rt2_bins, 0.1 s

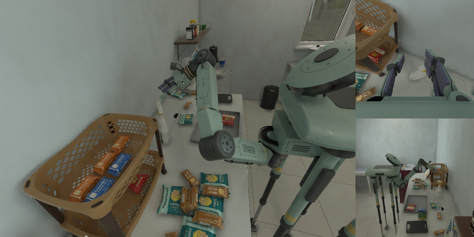R 740 -55 1290, 80 12 -58, 31 -92 23, 49. Base. Camera 457 623 1627, 26 -79 -56, -96 -26 -7

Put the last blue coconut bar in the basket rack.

0 123 110 123 129 130 119 150 128 128 128
